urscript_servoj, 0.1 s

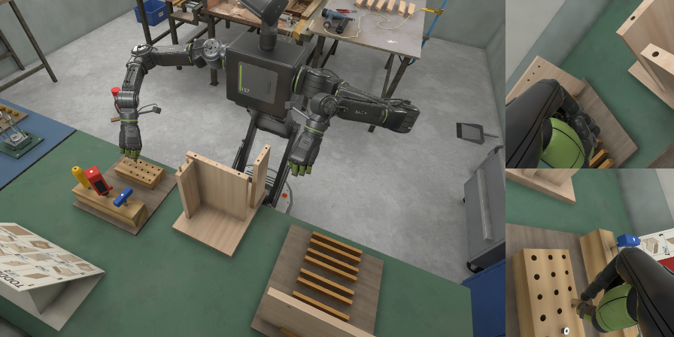R joints 53 74 -57 107 76 -50 -20, 495 -335 925, 20 -18 -96, 69 72 1, 0, tips 15 35 124, 16 52 126, 6 45 64, -10 42 57, -22 41 52. L joints 109 76 -86 131 79 -81 44, 404 279 1088, 1 10 -100, -98 17 0, 0, tips 21 -44 81, 18 -47 124, 6 -43 74, -9 -40 66, -22 -39 60. Torso joints 418. Base. Camera 990 355 1778, -60 -23 -77, -42 91 6
servoj([0.9259, 1.2842, -1.0033, 1.8712, 1.3341, -0.8657, -0.3435]) # right
rq_move(255) # right
set_thumb([0.015, 0.035, 0.124]) # right
set_index([0.016, 0.052, 0.126]) # right
set_middle([0.006, 0.045, 0.064]) # right
set_ring([-0.010, 0.042, 0.057]) # right
set_little([-0.022, 0.041, 0.052]) # right
servoj([1.8984, 1.3236, -1.4968, 2.2833, 1.3710, -1.4190, 0.7718]) # left
rq_move(255) # left
set_thumb([0.021, -0.044, 0.081]) # left
set_index([0.018, -0.047, 0.124]) # left
set_middle([0.006, -0.043, 0.074]) # left
set_ring([-0.009, -0.040, 0.066]) # left
set_little([-0.022, -0.039, 0.060]) # left
set_torso([0.418])
set_base([0.000, 0.000, 0.0000])

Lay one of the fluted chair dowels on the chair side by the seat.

servoj([1.0016, 1.2267, -0.9754, 1.9474, 1.2780, -0.9980, -0.2115]) # right
set_thumb([0.017, 0.046, 0.121]) # right
set_index([0.017, 0.046, 0.123]) # right
set_middle([0.006, 0.045, 0.063]) # right
set_ring([-0.010, 0.043, 0.056]) # right
set_little([-0.022, 0.042, 0.051]) # right
servoj([1.8980, 1.3232, -1.4970, 2.2822, 1.3708, -1.4185, 0.7713]) # left
set_index([0.018, -0.048, 0.125]) # left
set_middle([0.007, -0.044, 0.074]) # left
